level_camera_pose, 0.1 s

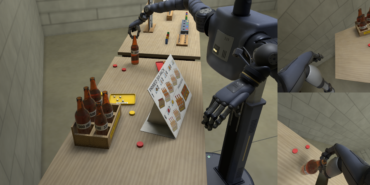R -45 685 1821, 0 100 0, -99 0 17, 17, tips 15 29 124, 24 62 125, 6 60 125, -10 41 57, -22 41 51. L 248 503 627, 0 100 0, 94 0 34, 96, tips 15 12 123, 21 -106 124, 4 -106 125, -13 -107 122, -28 -104 102. Base. Camera 903, -1 54 84, 100 2 0
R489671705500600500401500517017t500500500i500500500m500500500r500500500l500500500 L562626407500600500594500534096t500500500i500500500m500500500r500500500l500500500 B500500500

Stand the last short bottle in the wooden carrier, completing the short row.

R489670705500600500401500517002t502521493i498488495m500490496r499501499
